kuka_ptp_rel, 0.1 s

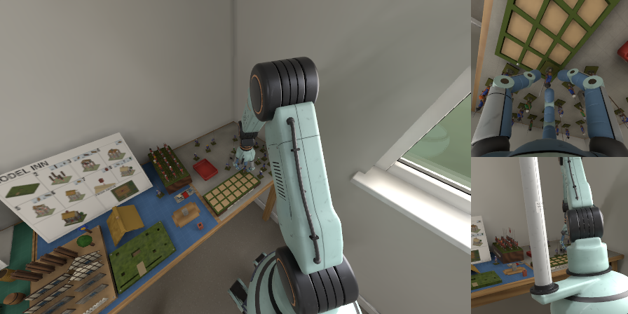R joints 28 29 108 7 34 -36, 412 -232 65, 4 -2 -100, 100 4 4, 32, tips 0 -24 147, 21 12 146, -21 12 146. Torso joints 268. Base. Head -41 46. Camera 34 157 698, 53 -46 -72, -65 -76 0

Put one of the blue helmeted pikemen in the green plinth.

PTP_REL {A1 0.33, A2 -1.49, A3 -1.70, A4 -0.28, A5 3.19, A6 -0.87}
GRIP(32.4)
